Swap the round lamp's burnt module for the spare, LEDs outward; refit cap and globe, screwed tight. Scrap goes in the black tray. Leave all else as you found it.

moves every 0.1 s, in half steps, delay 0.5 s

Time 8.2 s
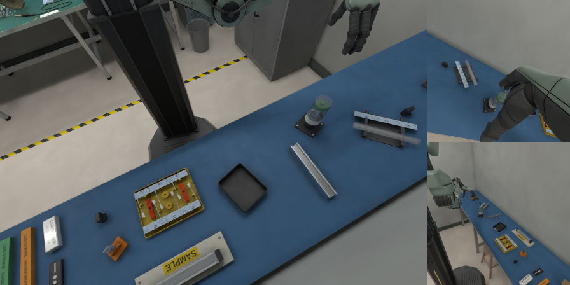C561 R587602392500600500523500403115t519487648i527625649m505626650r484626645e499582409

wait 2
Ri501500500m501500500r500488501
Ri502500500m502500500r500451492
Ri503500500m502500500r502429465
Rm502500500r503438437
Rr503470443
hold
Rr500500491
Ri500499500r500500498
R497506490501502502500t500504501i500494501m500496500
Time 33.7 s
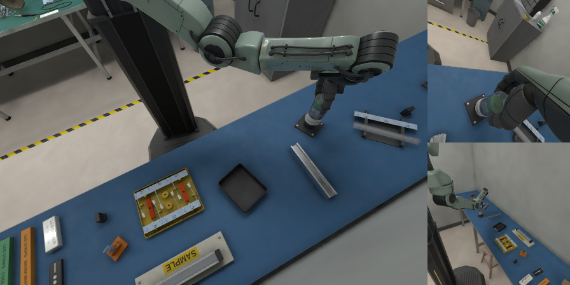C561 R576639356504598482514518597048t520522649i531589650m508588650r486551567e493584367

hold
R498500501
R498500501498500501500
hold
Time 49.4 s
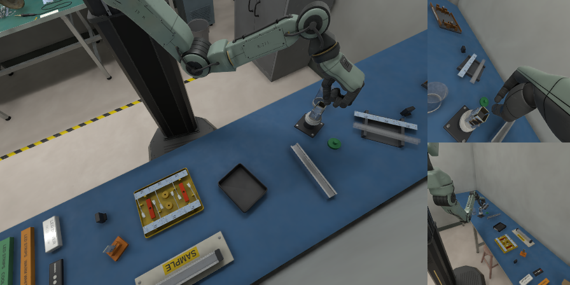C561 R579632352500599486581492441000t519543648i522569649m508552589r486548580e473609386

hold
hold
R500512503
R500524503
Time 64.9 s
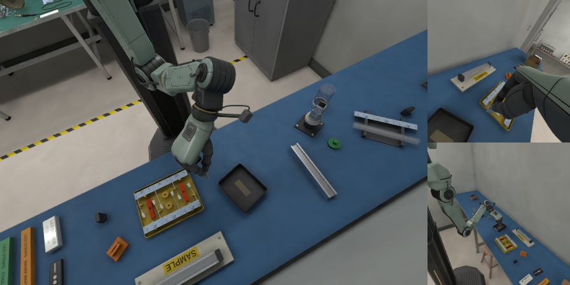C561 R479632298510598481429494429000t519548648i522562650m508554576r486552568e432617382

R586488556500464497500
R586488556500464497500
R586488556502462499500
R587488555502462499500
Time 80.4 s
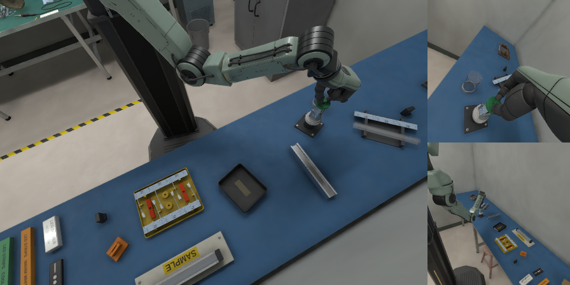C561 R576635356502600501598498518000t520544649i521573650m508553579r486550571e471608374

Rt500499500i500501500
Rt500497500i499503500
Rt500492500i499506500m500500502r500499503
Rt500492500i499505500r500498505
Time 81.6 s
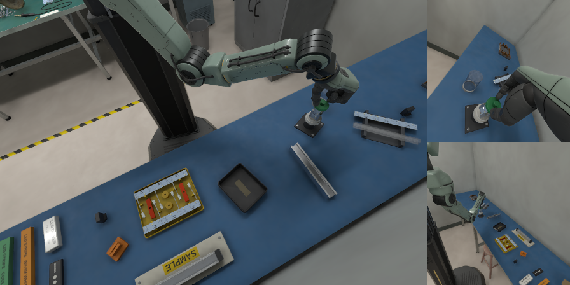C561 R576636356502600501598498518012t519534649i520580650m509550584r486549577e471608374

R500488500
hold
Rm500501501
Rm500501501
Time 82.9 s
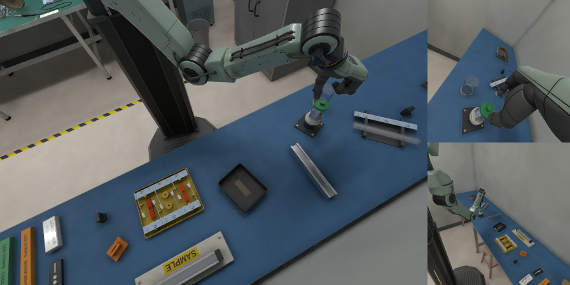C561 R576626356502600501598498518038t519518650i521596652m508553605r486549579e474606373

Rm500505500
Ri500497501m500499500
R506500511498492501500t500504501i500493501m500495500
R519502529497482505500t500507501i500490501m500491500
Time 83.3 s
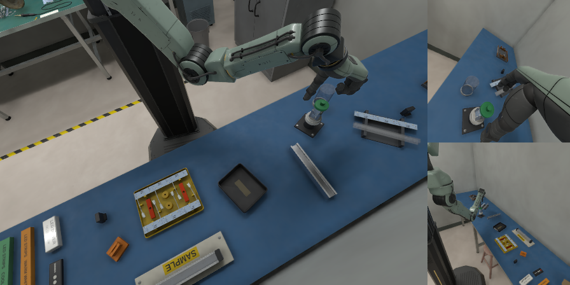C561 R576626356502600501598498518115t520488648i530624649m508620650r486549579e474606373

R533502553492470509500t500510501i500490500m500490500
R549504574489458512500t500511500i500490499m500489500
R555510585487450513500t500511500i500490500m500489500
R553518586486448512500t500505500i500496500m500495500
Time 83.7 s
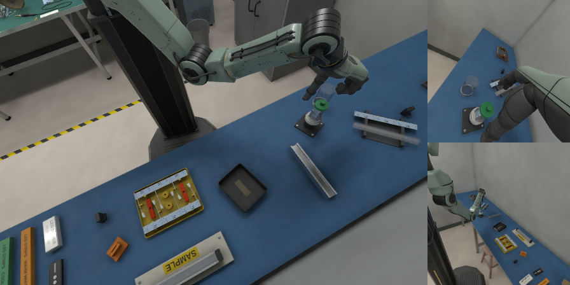C561 R576626356501600501598498519115t519487647i531624649m508624650r486549579e474606373

R542538572488458507500t500505500i500497500m500496500
R528562549493472504500i500498500m500499500
R515570527496484501500t500506500i500497500m500498500r500500497
R505556509t500502500i500499500r501500500
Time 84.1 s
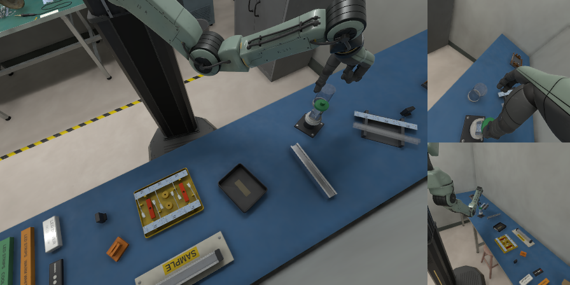C561 R584627369494600493590508544093t519499649i531610650m508612650r486549579e483599376

R500534500
R499514498i500501500r500500502
hold
R499500498
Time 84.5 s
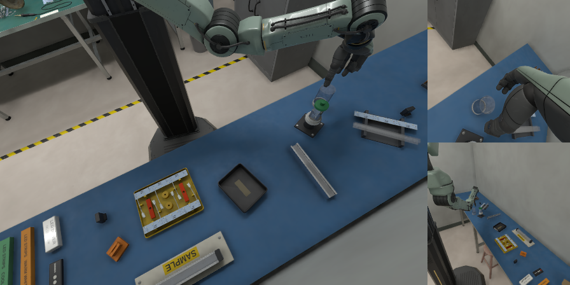C561 R592637382491598483573518566082t519505649i531606650m508607650r486549579e494588382

hold
hold
R500516500t500502500i500498500m500498500
R500532500t500505500i500495500m500495500
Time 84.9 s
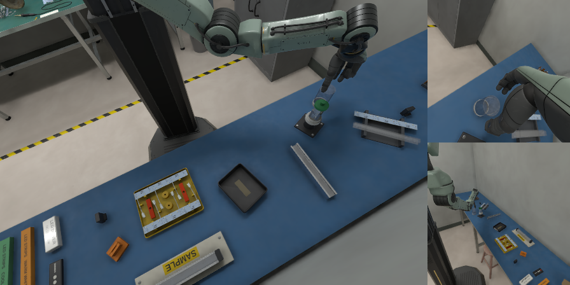C561 R593643383492598483572518567079t519507649i531605650m508606650r487549579e494588383

R500540500t500505500
R500540500t500505500i500495500m500495500
R500536500t500504500i500495500m500495500
R500528500t500504500i500495500m500495500
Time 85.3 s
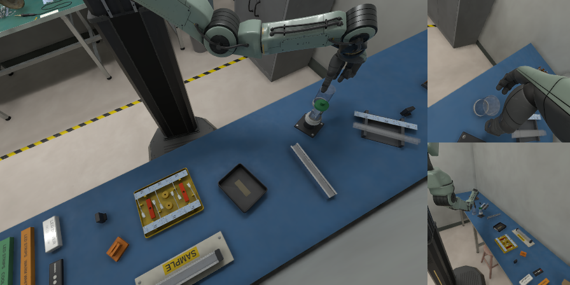C561 R593644382492598483572517567080t519507649i531606650m508606650r486549580e494589383

R500514500t500504500i500495500m500495500
R500504500t500504500i500495500m500495500
Rt500504500i500495500m500495500
Rt500504500i500495500m500495500
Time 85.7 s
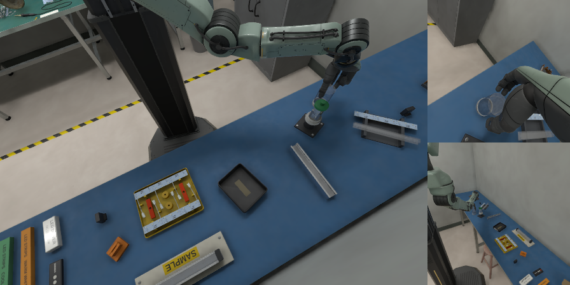C561 R593653382492598483572518567069t519512649i531600650m508600650r486549580e494589383

R498500501t500504500i500495500m500495500
Rt500504500i500495500m500495500
R500500500t500499500i501500500m500495500
Rt500504500i500499500m500499500
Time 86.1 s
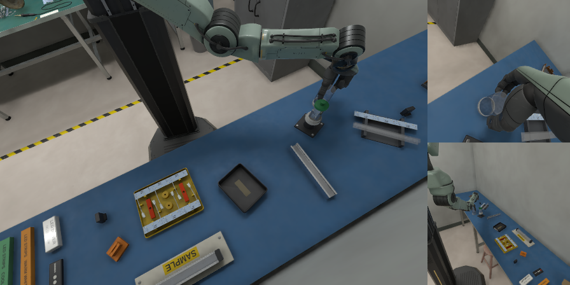C561 R593656382492598483572518567058t519517649i531594650m508594650r486549580e494588383

Rt501512499i499496499m500497499r500500497
Rt501520497i499492499m500494498
R500496500r500500496
R500482500t501519496i499489498m500490497r500500497
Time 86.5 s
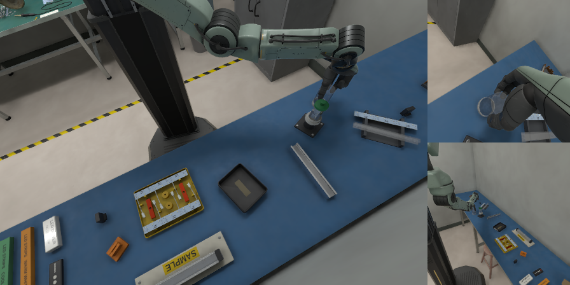C561 R593656383492598483572517567050t519519649i531589650m508589650r486549580e494589383

R500460500t501518497r500500497
R498434501r500500497
R497414500r500501497
R500402500
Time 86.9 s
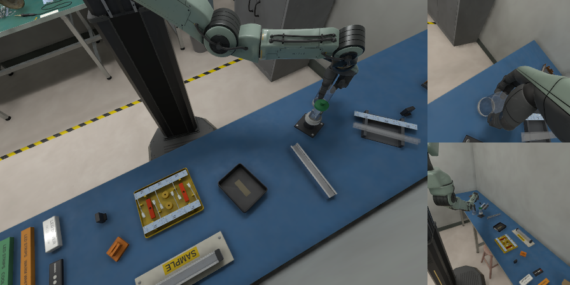C561 R593656383492598483572517567048t519522649i531589650m508589650r486549577e494589383

R499398498r500501497
R499398496500498503500
R493404488500492503500r500501497
R476426462500480500500
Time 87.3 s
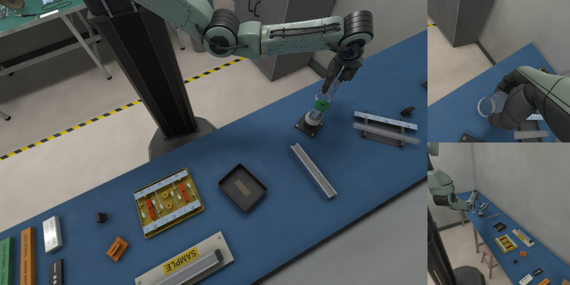C561 R593645383492598483572517567047t519522649i531589650m508588650r486549573e494589383

R459454435500468500500
R448480419501460502500r500501498
R445498415501458502500
R450510422500462503500
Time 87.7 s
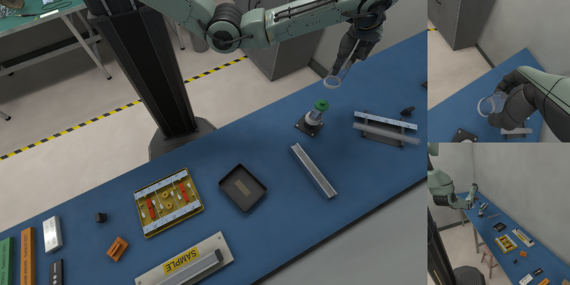C561 R592623382492598483571517568047t519522649i531589650m508588650r486550570e497585382

R459518435500468503500
R475526461500480503500
R490528485498492501500
R499518498
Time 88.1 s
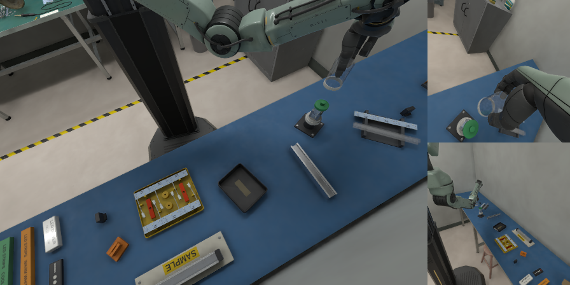C561 R583614368498598481552517583047t519522649i531589650m508588650r486551568e496583374

hold
R500500500
hold
hold
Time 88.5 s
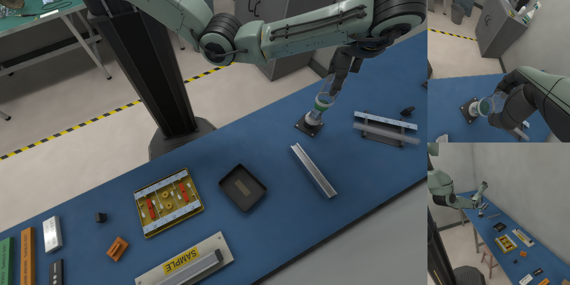C561 R576619356500598481535517592047t519522649i531589650m508588650r486552567e494583366

hold
R501508502
R500518503
R498524501503498500500
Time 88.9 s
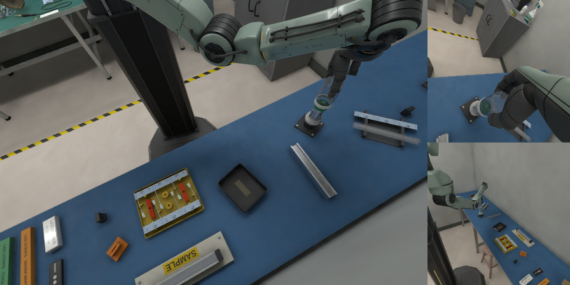C561 R576620356500598481534518592047t519522649i531589650m508588650r486552567e494583367

R500524500503490500500
R499530498500470500500
R496538501499450498500
R496542501500440500500
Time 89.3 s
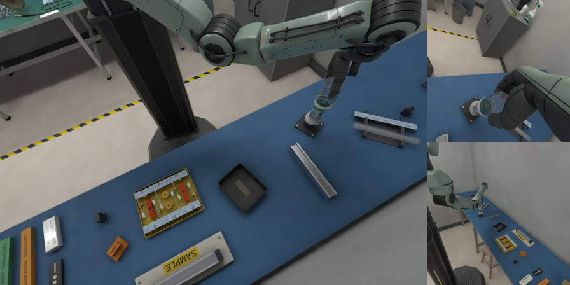C561 R576621356500598481535518592047t519522649i531589650m508588650r486552567e494583367

R496542498500440500500
R496536498500446500500
R497530500500456500500
R499522498499468498500
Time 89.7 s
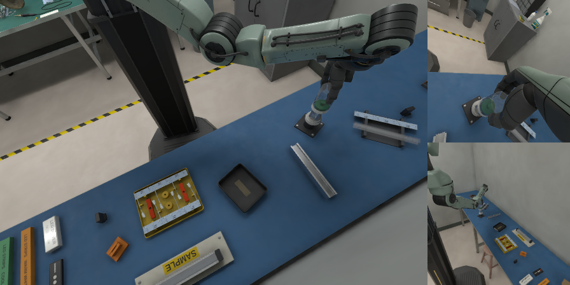C561 R576628356503598482519517597047t519522649i531589650m508588650r486552567e494582366

R500516500499482498500
R498508501500494500500
hold
R498502501
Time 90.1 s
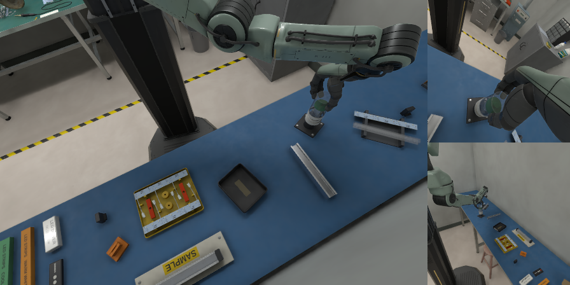C561 R576636356510598485481517597047t519522649i531589650m508588650r486552567e500572366

hold
hold
R498502501500520500500
R500502503500540500500
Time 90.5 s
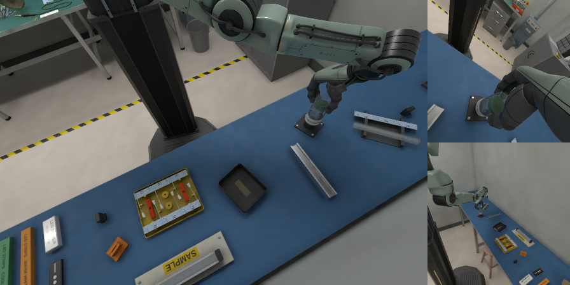C561 R576640356513598486466517592047t519521649i531587650m508587649r486552567e504565366

R501502502500554500500
R503502503500564500500t503520497i499492499
R504502502500570500500
R503504500500576500500
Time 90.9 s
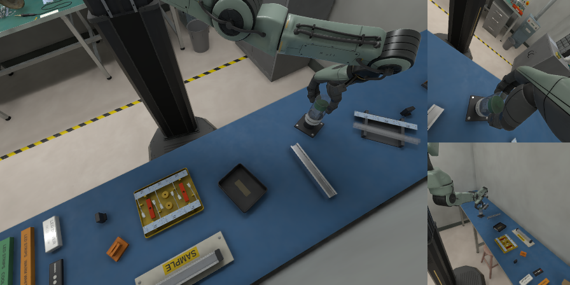C561 R576640356512598486468517593047t519521649i531587650m508587649r486552567e504564366

R503504500500580500500
R503502500500580500500
R504504499500580500500
R503504497499580498500
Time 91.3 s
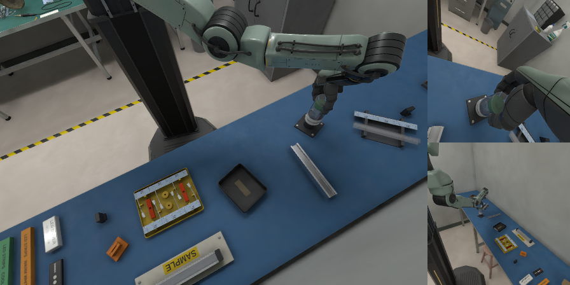C561 R576640356505598482509518598047t519521649i531587650m508587649r486552567e496579366

R503502497499580498500
R503504497500578500500
R502504496500576500500
R502504496497576500500
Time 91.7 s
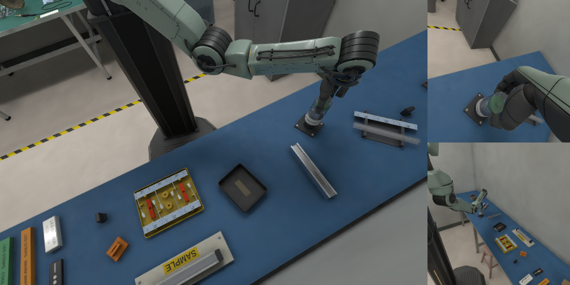C561 R577640356494598483562517576047t519521649i531587650m508587649r486552567e487592369

R502502496497578500500
R499504496500578500500
R499504496500578500500
R499504496498576501500
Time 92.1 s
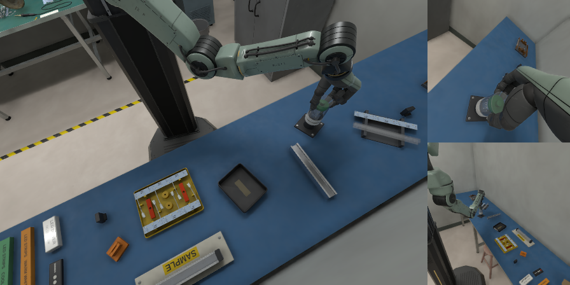C561 R577640356485598489594517528047t519521649i531588650m508587649r486552567e480601374

R499504496498576501500
R498504494498578501500
R496504495498578501500
R496504495498580501500
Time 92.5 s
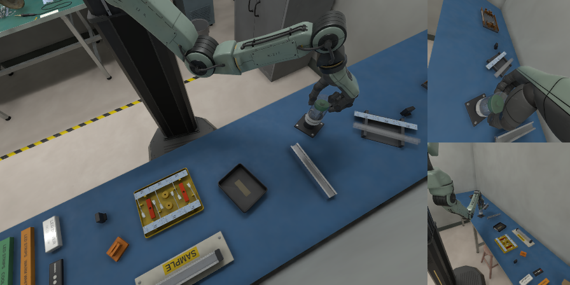C561 R577640356482598499594517471047t519521649i531588650m508587649r486552567e478604380

R496504495500580500500
R495504497500580500500
R495504497500580503500
R495504497500578503500
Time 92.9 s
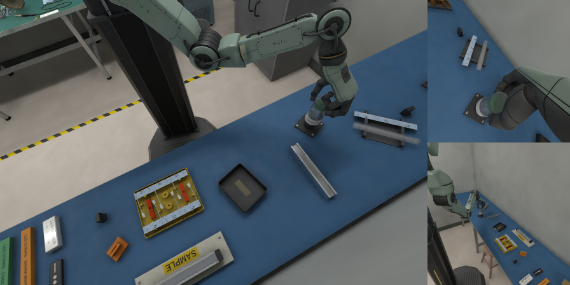C561 R577640355484598509563517424047t520521649i531588650m508587649r486552567e481603384

R493504498500576500500
R494502499500574500500
R494502499501572502500
R494504499501570502500t501519497m500493499
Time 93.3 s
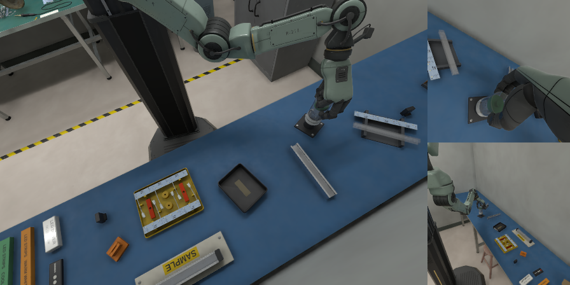C561 R576640355493598517509517402047t520521649i531588650m508587649r486552567e489596386

R494504499501560502500t501509499i500496499m500496499
R494502499501546502500t500501500i500501500m500501500
R496502498501528502500t500499500
R497502500500512500500i500502500
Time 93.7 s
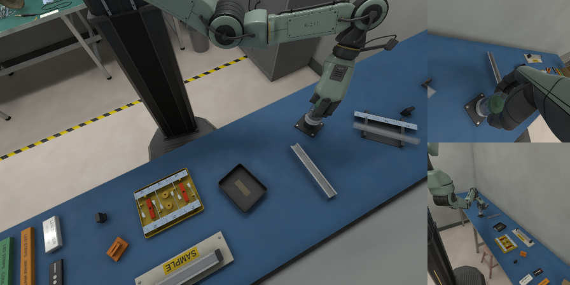C561 R576640355503598518454518413047t520521649i531588650m508587649r486552567e498584386

Rm500501500
Rt501500500i500502500m500502500
Rt500497500i500506500m500506500r500499501
Rt500495499i500507500m500507500r500498506
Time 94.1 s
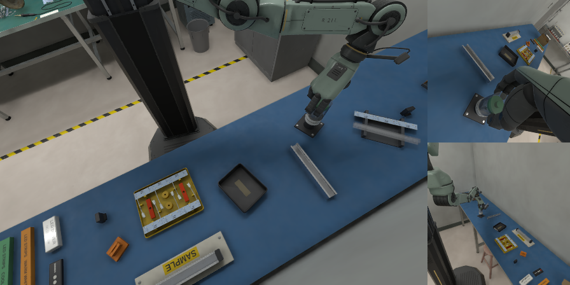C561 R575640355509598516423517438050t520519649i531588650m508588649r486552567e506569382

Rm500506500r500497509
Rt500499500r500498509
R500500500500496500500t500502500r500499506
R502500499500480500500r500500504
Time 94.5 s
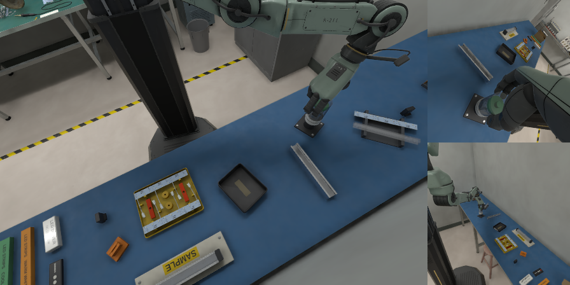C561 R575641355510598516422517440053t520517649i531589650m508589649r486552567e507567382

R502500499500462500500
R503500500500448500500
R503500500500438500500r500500501
R503500500500432500500
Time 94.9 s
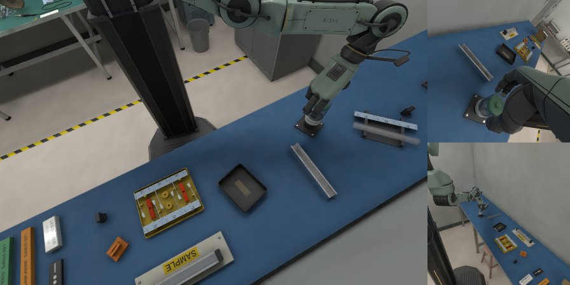C561 R575641355510598516422517440064t520513648i531596650m508596649r486549576e507567382

R503500500500430500500
R503500500500428500500
R503500500499426498500
R503500500499422498500
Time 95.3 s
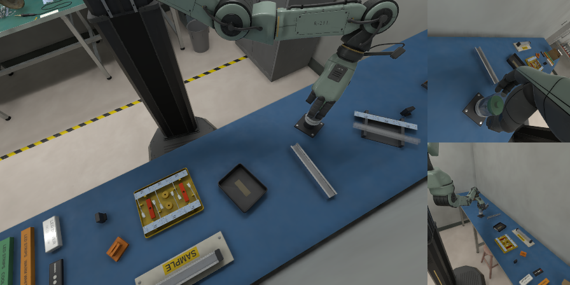C561 R576641355504598518445517418062t520515648i531596650m508596649r486549579e502577384

R503500503500420500500
R503500503500422500500
R503500503502422499500
R503500503502422499500
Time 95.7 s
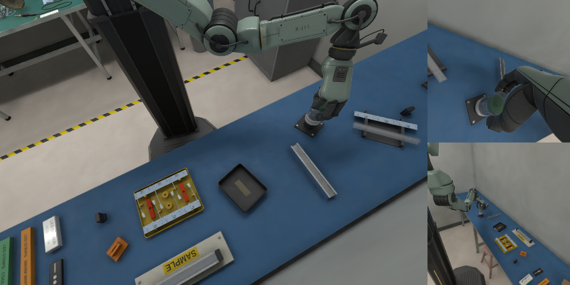C561 R576641355494598518496518402062t520515648i531596650m508596649r486549580e493590386

R501500502500424500500
R500500503500424500500
R500502503502424499500
R501500504503424500500
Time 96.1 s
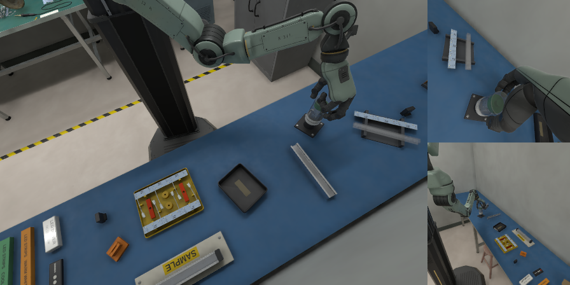C561 R576640355485598511553517417062t520515648i531596650m508596649r486549580e484600386

R498500504501424502500
R498500504502424499500
R498500504503424500500
R498500501501426502500
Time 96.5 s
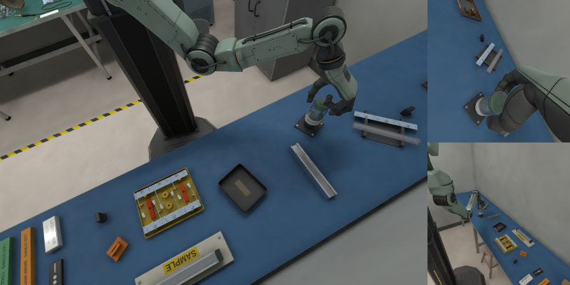C561 R576640355481598500590517461062t520515648i531596650m508596649r486549580e479604382

R497500503501426502500
R496498501503424500500
R496498501503422500500
R496500501500422500500
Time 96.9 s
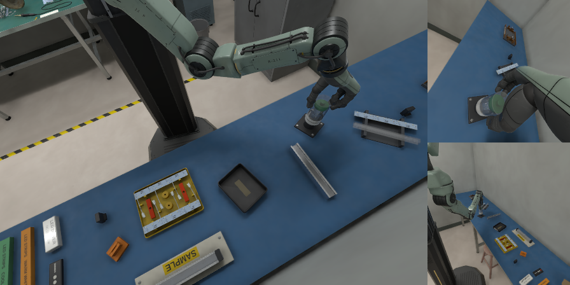C561 R576641356485598490597517517062t520515648i531596650m508596649r486549580e478604377

R496500501500422500500
R496498501501422502500
R497498500501426502500
R497498500500432500500
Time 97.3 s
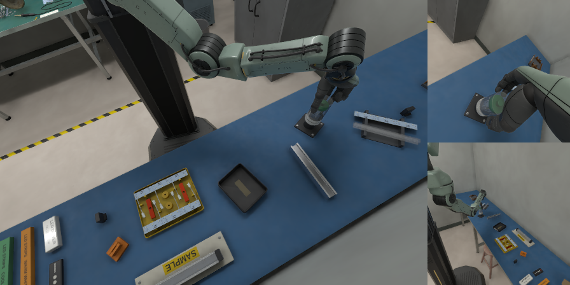C561 R576640356491598483576517562062t520515648i531596650m508596649r486549580e483598372

R497498500500436500500
R497498500500442500500t500503500i500497500m500498500
R499498498500452500500t500505500i500495500m500496500
R499500498500466500500t500505500m500496500
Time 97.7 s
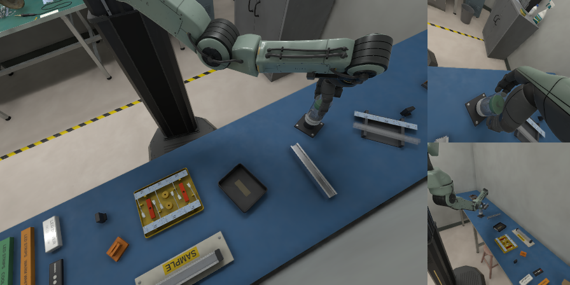C561 R576640356503598482520517596062t520515648i531596650m508596649r486549580e492586367

Rt500504500i500495500m500496500
Rt499504500i500495500m500496500
R498500501500500500500t499499500i500495500m500496500
Ri499499500m500496500
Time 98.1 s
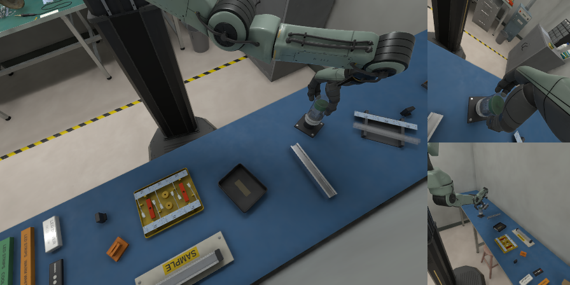C561 R576640356511598485474517595060t520516648i531595650m508595649r486549580e501571366

Rt500505500i499498500m500499500
R500500500500508500500t501513499i499496499m500497499r500500497
R502500499500526500500t501520497i499492498m500494498r500500496
R501500502500542500500m500493498
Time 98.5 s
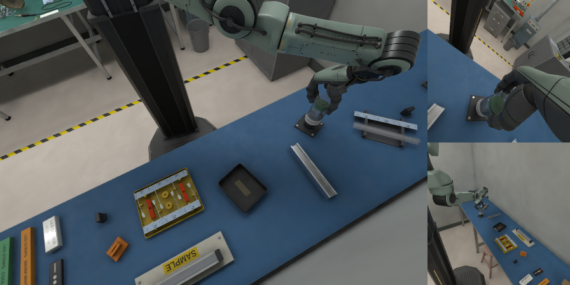C561 R576640356513598487464517592052t520519648i531590650m508591649r486549580e504563365

R503500503500554500500t501519497i499490499m500491498r500500497
R504500502500562500500r500500497
R503500500500566500500r500500497
R503500500500570500500r500501497
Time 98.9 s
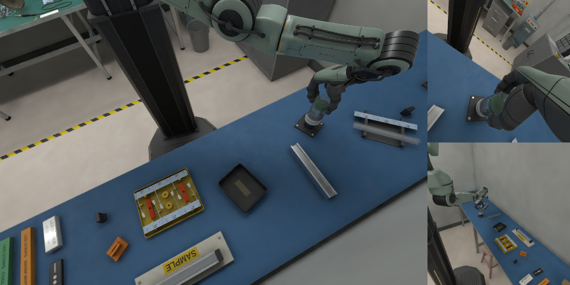C561 R576640356512598486469517593049t520520649i531588650m508589650r486549578e504565365

R504500499499574498500r500501497
R504500499499576498500
R504500499500578500500r500501497
R503500497498578501500
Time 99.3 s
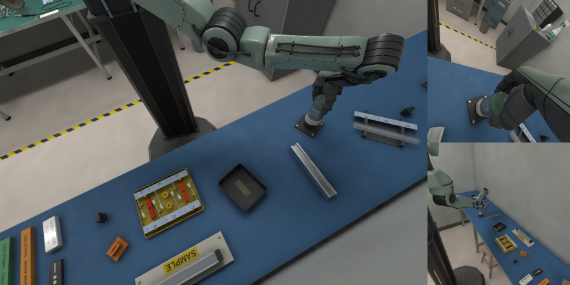C561 R576640356506598483504517598048t520521649i531588650m508589649r486549575e496579366

R503500497498578501500
R503500497500576500500r500501498
R502500496499576498500
R502500496497576500500
